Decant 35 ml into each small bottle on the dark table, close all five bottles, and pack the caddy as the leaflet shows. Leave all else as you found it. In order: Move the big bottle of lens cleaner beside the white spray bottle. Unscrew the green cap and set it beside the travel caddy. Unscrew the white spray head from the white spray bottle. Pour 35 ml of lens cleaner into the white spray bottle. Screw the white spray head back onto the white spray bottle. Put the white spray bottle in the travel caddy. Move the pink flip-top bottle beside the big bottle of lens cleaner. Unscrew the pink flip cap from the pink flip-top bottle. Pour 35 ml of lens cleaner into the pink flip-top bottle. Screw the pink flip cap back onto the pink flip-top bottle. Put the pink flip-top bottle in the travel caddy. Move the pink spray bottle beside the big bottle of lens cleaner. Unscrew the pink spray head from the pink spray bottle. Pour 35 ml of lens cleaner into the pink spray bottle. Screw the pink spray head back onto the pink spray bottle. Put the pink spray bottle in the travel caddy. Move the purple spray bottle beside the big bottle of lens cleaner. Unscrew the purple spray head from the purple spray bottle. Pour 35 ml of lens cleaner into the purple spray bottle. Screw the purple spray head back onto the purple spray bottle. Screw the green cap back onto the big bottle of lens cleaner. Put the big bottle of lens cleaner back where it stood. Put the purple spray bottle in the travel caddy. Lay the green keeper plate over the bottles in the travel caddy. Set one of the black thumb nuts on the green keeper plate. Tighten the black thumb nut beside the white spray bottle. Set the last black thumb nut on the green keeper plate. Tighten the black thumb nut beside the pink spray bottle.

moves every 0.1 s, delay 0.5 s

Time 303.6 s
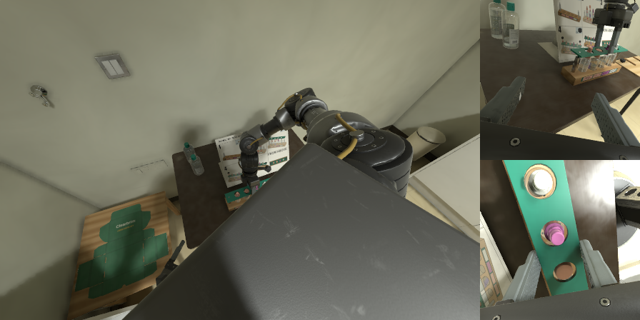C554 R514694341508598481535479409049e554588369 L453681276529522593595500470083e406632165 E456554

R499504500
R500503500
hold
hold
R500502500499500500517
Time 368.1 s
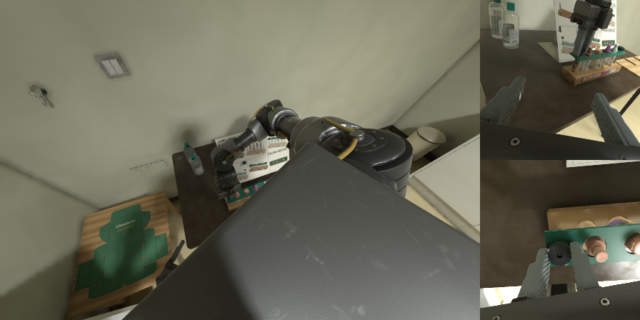C554 R486693330500600500590500544026e529597364 L453681276529522593595500470083e406632165 E456554

R501500499500520500500
R501500499500519500500
R501500500500519500500
R500500500500521500500e500501500
R500500500500533500500
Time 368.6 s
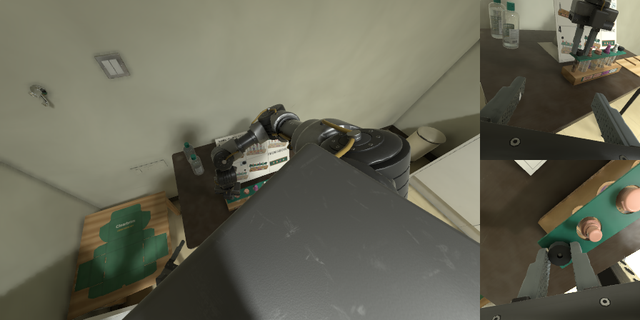C554 R485693330500600500599500484026e531600363 L453681276529522593595500470083e406632165 E456554

R500500500500547500500
R500500500500555500500
R500500500500557500500e503505497
R501500500500557500500e499498501
R501500499500557500500
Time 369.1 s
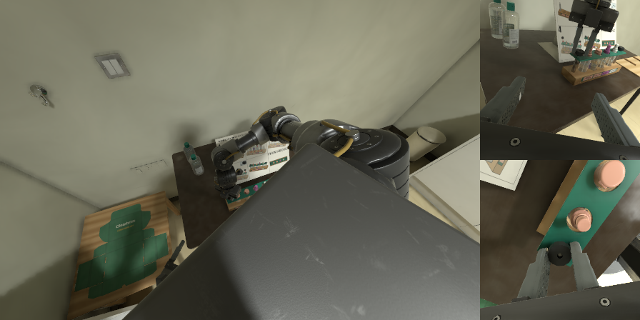C554 R485693330500600500588500452026e532601363 L453681276529522593595500470083e406632165 E456554

R501500499500556500500e501502499
R500500499500557500500e499499500
R500500500500557500500
R500500500500553500500
R500500500500534500500
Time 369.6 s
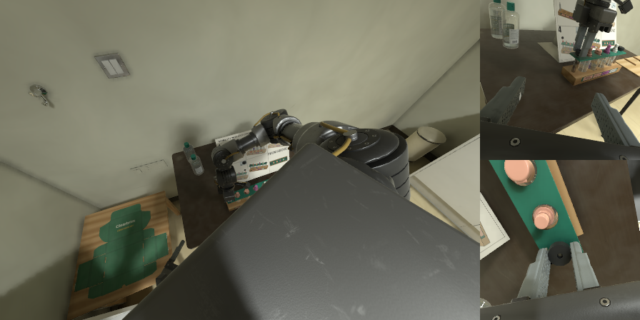C554 R486693330500600500499500400026e534603361 L453681276529522593595500470083e406632165 E456554

R500500500500514500500
hold
hold
R500500500500477500510e496494504
R500500500500455500508
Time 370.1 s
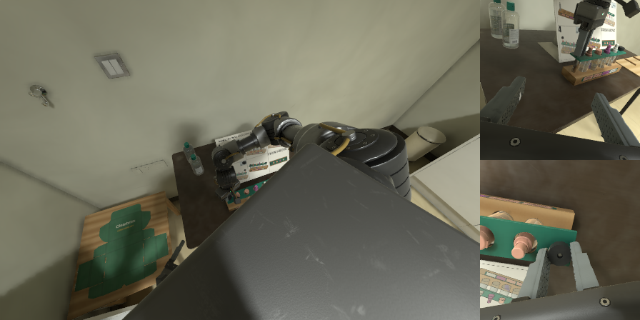C554 R486693330500600500424500435026e534604360 L453681276529522593595500470083e406632165 E456554

R500500500500444500500
R500500500500443500500
R500499500500444500500
R500500500500444500500e492490505
R500500500500443500500
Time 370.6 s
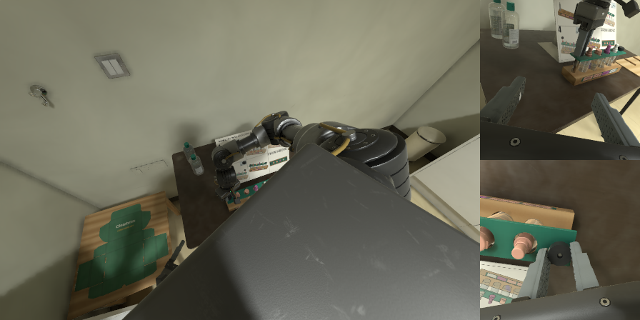C554 R485693330500600500442500419027e534603361 L453681276529522593595500470083e406632165 E456554

R500500500500443500500
R500499500500444500500
R500499500500444500500
R500500500500443500500e491489504
R500500499500444500500
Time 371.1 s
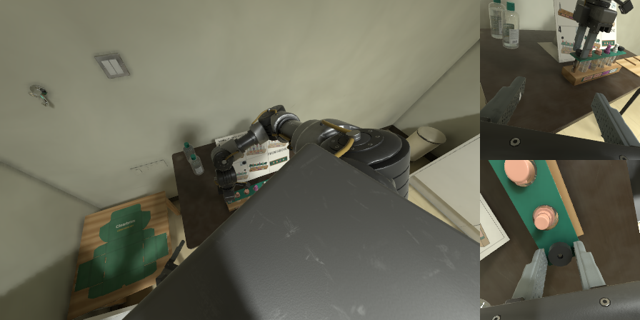C554 R485693330500600500529500404034e531600363 L453681276529522593595500470083e406632165 E456554

R499500500500444500500
R500500500500443500500
R500500500500444500500
R501499500500444500500e490489503
R500499500500444500500
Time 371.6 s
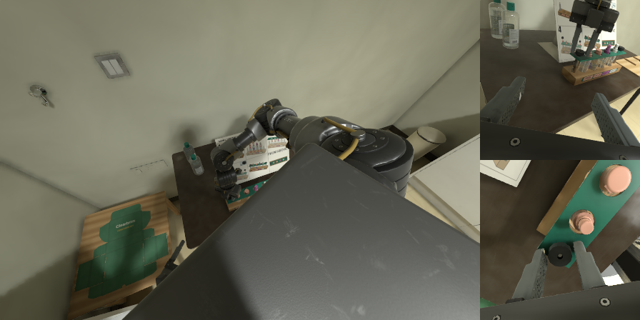C554 R485693330500600500596500474034e528596365 L453681276529522593595500470083e406632165 E456554

R500500500500444500500
R500500500500444500500
R500500500500443500500e489489502
R500500500499444500500
R500500500500444500500
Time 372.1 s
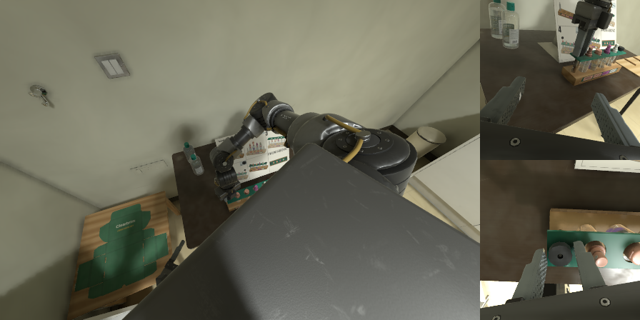C554 R485693330500600500566500575034e522589367 L453681276529522593595500470083e406632165 E456554

R500500500500444500500e497497500
R500500500500443500500e500500500
R501500500500443500500e503502500
R501500500500444500500
R501500500500444500500
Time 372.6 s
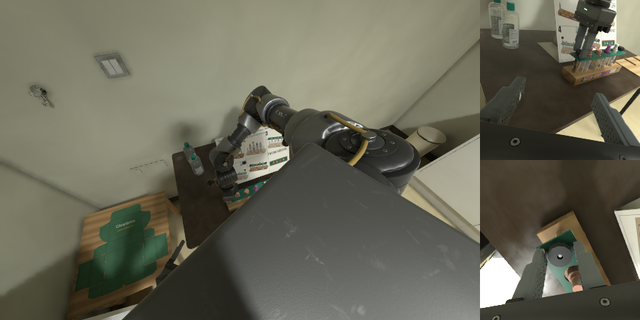C554 R485693330500600500472500596034e517585367 L453681276529522593595500470083e406632165 E456554

R499499500500447500500
R499499500500465500500
hold
hold
R501500500
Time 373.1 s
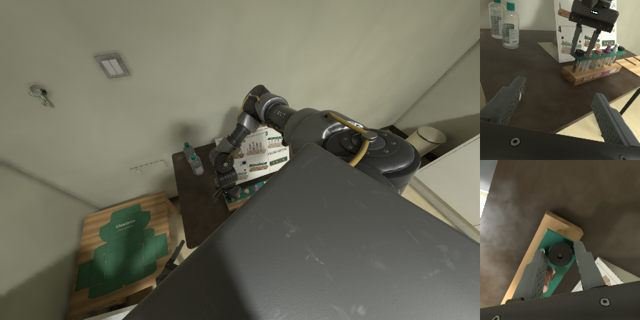C554 R485693330500600500404500527034e516584367 L453681276529522593595500470083e406632165 E456554

hold
hold
R500500499500522499482
R500500499500544499500
R500500500500555500500
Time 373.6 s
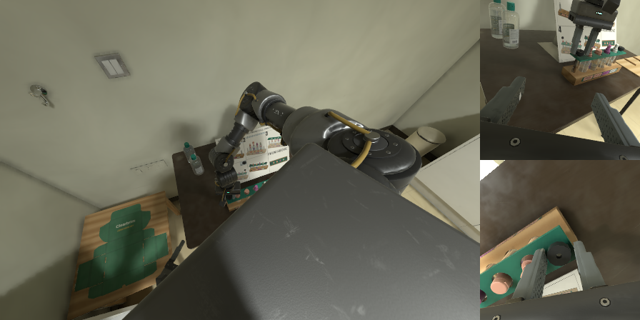C554 R485693330500600500400500497034e514582367 L453681276529522593595500470083e406632165 E456554

R500500500500556501500
R500500500500556500500
R500500500500557500500
R500500500500556500500e509508499
R500500500500556500500
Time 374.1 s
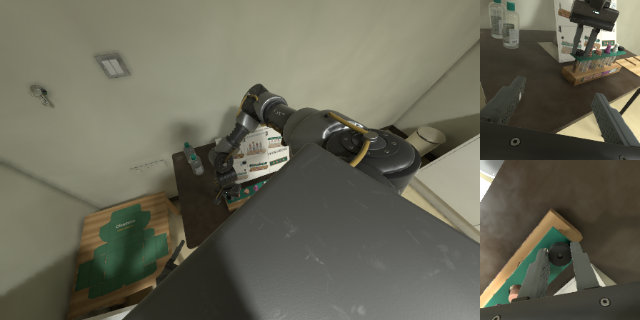C554 R486693330500600500407500536026e516584367 L453681276529522593595500470083e406632165 E456554

R500500500501556500500
R500500500501554500500
R500500500500542500500
R500500500500528500500
R500500500501520500500
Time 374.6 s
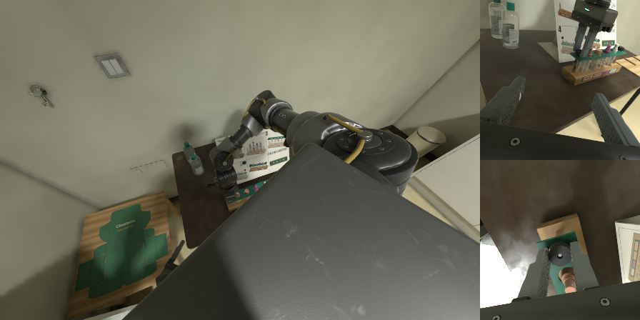C554 R486693330500600499490501599026e523590367 L453681276529522593595500470083e406632165 E456554

R500500500501518500500
R500500500500518500500
R500500500500521500500
R500500500501533500500e501503498
R500500500501547500500
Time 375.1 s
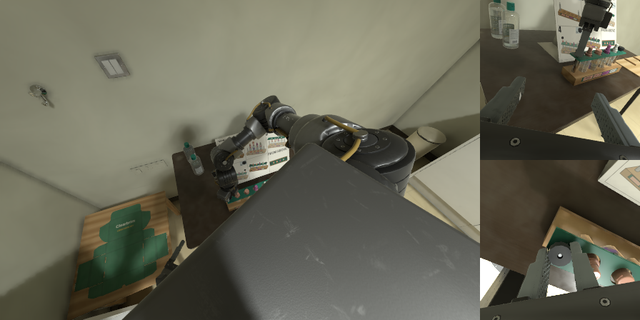C554 R486693330500600500555500584026e527593366 L453681276529522593595500470083e406632165 E456554

R500500500501554499500
R500500500500556499500
R500500499500555499500
R500500499500556499500
R500500499500556499500e503507497
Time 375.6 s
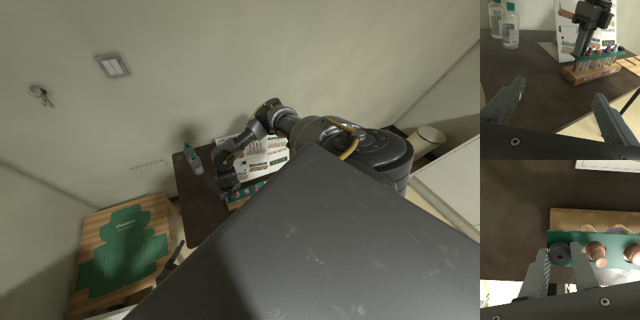C554 R485693330499600500590501544026e528596365 L453681276529522593595500470083e406632165 E456554

R500500500500556499500
R500500500500556499500
R500500500500556500500
R500500499500556500500e504506496
R500500499499557500500e499499500
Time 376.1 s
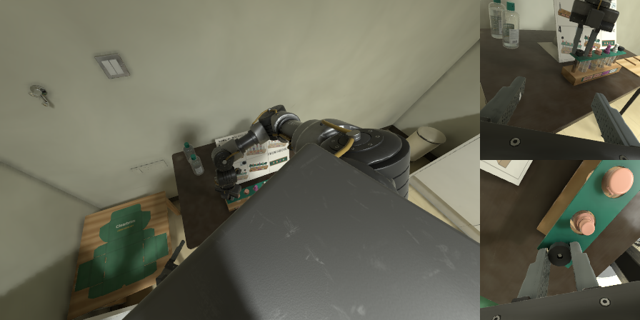C554 R485693330499600500586501449026e532600363 L453681276529522593595500470083e406632165 E456554

R500500500500556500500
R500500500500556500500e502503499
R500500500499556500500
R500500500500552500500
R500500500500534500500
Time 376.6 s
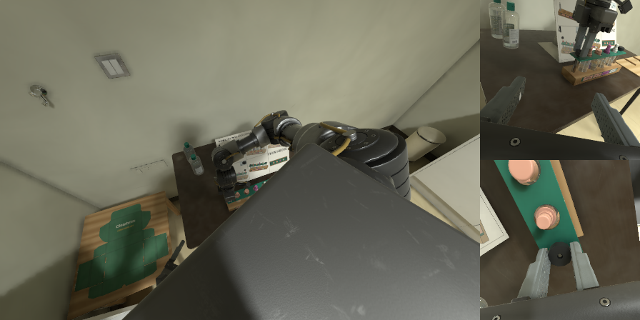C554 R486694330500600501513501401026e534604361 L453681276529522593595500470083e406632165 E456554

hold
hold
hold
R500500500499478501510
R500500500499455500508
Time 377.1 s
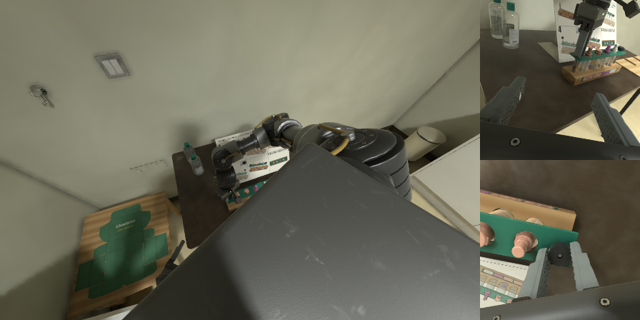C554 R485693330501600500424501434026e535606360 L453681276529522593595500470083e406632165 E456554

R500500500499444500500e494491506
R500500499500444500500
R500500500500444500500
R500500499500443500500
R500500500499444500500e494490505
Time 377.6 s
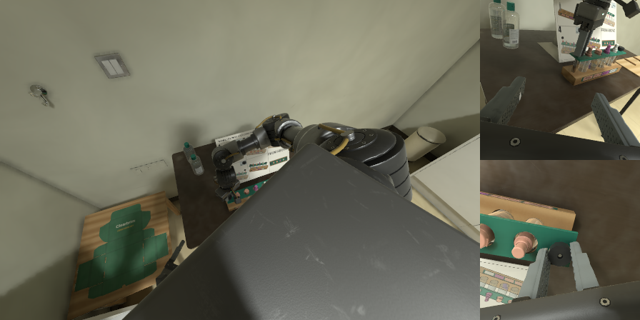C554 R486693330500600500446500416036e535605360 L453681276529522593595500470083e406632165 E456554

R500500500499445500500
R500500501500444500500
R500500500500444500500
R500499500500444500500e493490504
R500499500500444500500
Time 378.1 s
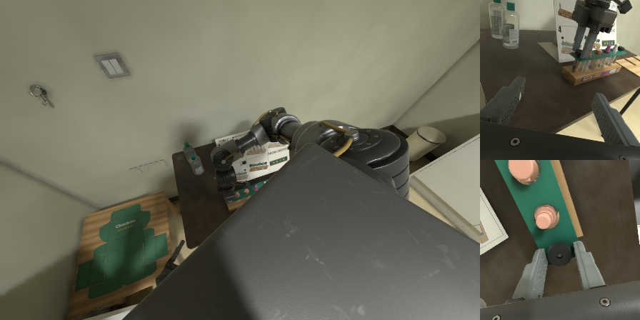C554 R486693330500600500533500406034e532602362 L453681276529522593595500470083e406632165 E456554

R500500500500444500500
R500500499500444500500e492490504
R500500500499444500500
R500500500499444500500
R501500500500444500500
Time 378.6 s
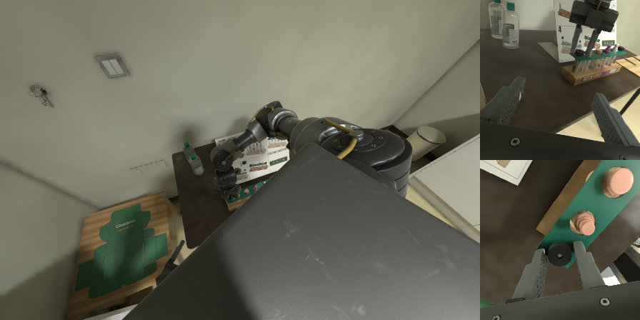C554 R485694330500600500599500487034e528596365 L453681276529522593595500470083e406632165 E456554

R500499500500444501500
R500500500500443500500e490489503
R500500500500444500500
R499500500500444500500
R500499500500444500500
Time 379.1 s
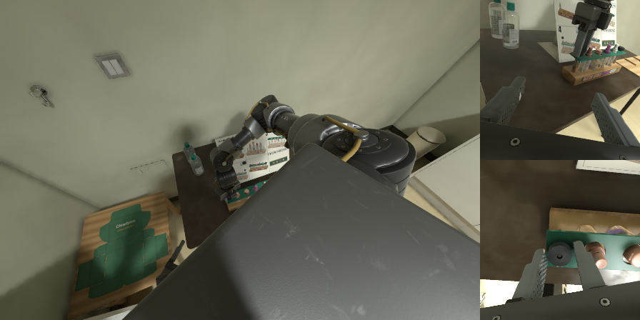C554 R486694330500600500565500576034e524592366 L453681276529522593595500470083e406632165 E456554

R500499500500444500500e488488502
R500500500499444500500e495495501
R500500500499444500500
R501500500500445500500e501500500
R500500500500444500500e500500500
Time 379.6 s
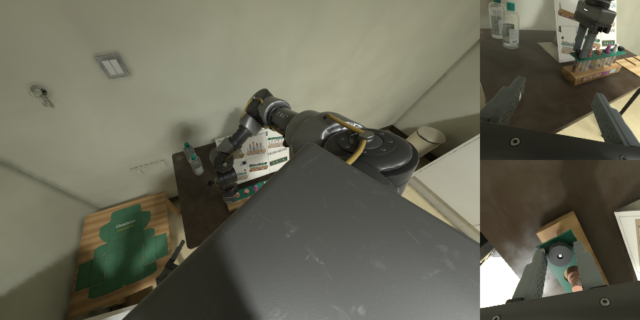C554 R486694330500600500469499595034e519587367 L453681276529522593595500470083e406632165 E456554

R501500500500448500500
R500500500500466500500
R500500500500486500500
hold
hold
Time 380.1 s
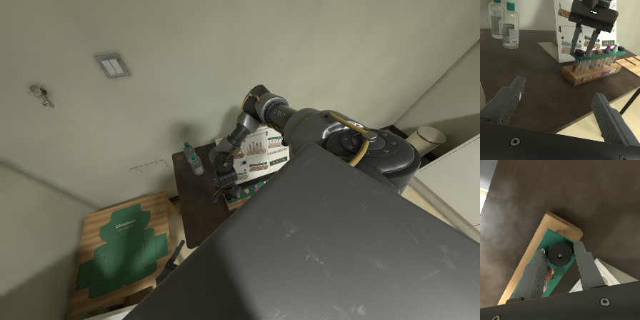C554 R485694330500600500406500535034e517585367 L453681276529522593595500470083e406632165 E456554

R500499500500523500483
R500499500500545500500
R500500500500556500500
R500501500500556500500
R500502500500557500500
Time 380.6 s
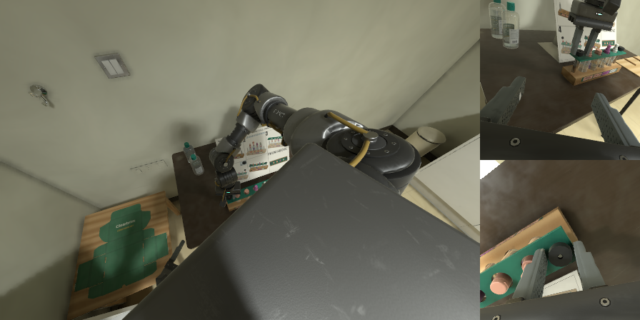C554 R486694330500600500400500495034e516584367 L453681276529522593595500470083e406632165 E456554

R500503500500557500500
R500504500500557500500e507510497
R500506500500556500500
R500507500500557500500
R501508500500556500500
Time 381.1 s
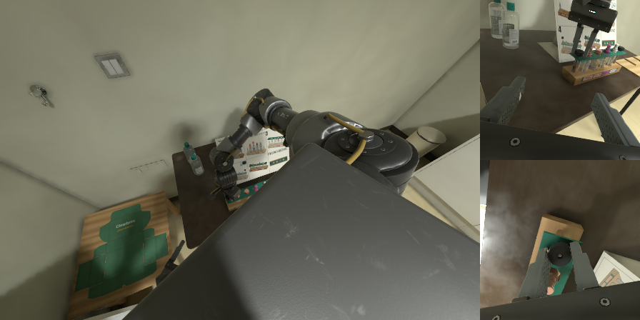C554 R485693330500600500435500576026e522589367 L453681276529522593595500470083e406632165 E456554

R501508500500556500500
R501508499500556500500
R501508499500557500500
R500508499500557500500
R500508499500557500500e505512494
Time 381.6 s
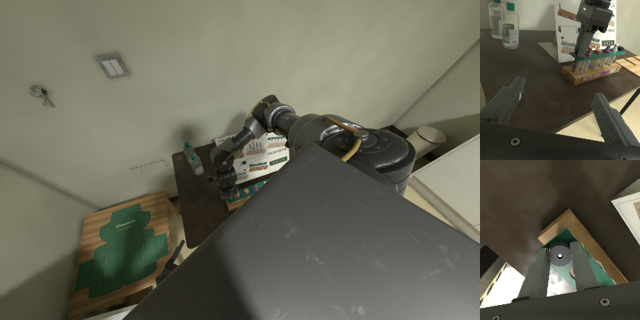C554 R485694331500600500531500595026e526594366 L453681276529522593595500470083e406632165 E456554

R500508499500557500500e505511494
R500508499499557500500e506511494
R500508499499556500500
R500508499499556500500
R500508499499557500500
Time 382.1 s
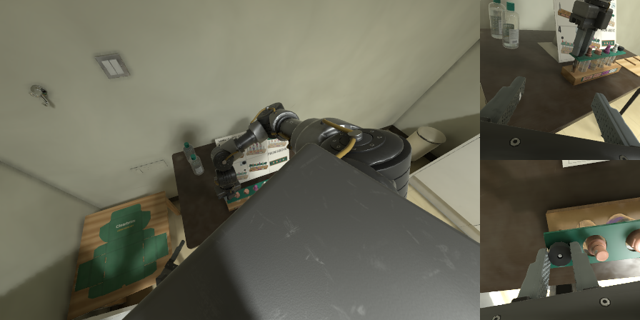C554 R485693331500600501594500535026e530598364 L453681276529522593595500470083e405632165 E456554

R500508499500557500500
R500508499500556500500
R500508499500557500500e503506496
R500508499500557500500e501502499
R500508499500556500500e502505497
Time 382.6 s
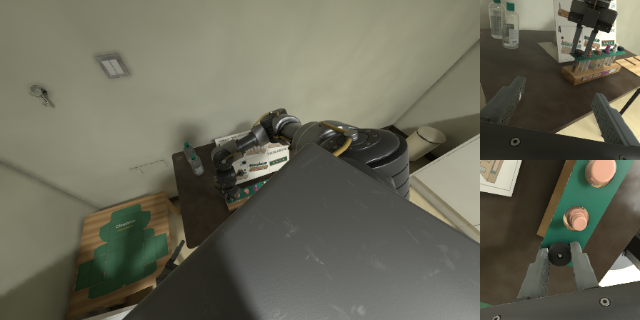C554 R485694331500600501579500439026e533602362 L453681276529522593595500470083e405632165 E456554

R500508499500556500500e501503498
R500508499500556500500e501503498
R500508500500554500500e503506496
R500508500500535500500e504507496
R500501501500500500500
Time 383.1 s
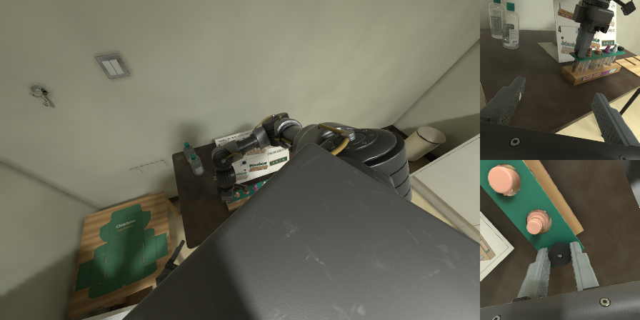C554 R485694331500600500489500401026e534605361 L453681276529522593595500470083e405632165 E456554

hold
hold
hold
hold
R499501501500503500500
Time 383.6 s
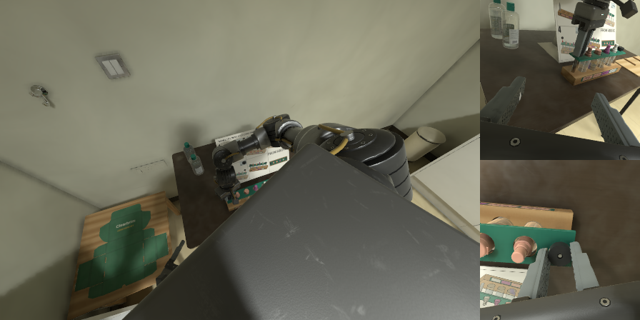C554 R485694331500600500422500437026e535606360 L453681276529522593595500470083e406632165 E456554

R499504500500521500500
R499508500500539501500
R500508500500532501500
hold
R500508500
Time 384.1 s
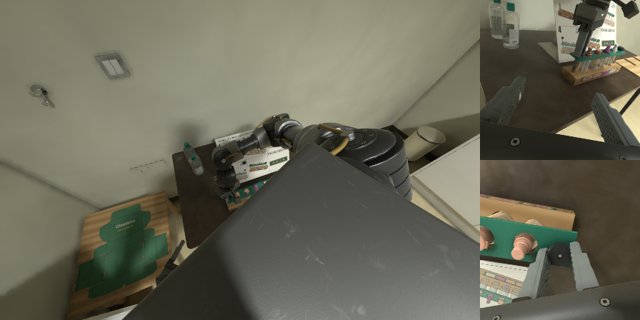C554 R486694331500600500428500430026e535606360 L453681276529522593595500470083e406632165 E456554

hold
hold
R500504500500500500500
R500501500500499500510
R500500500500498500509
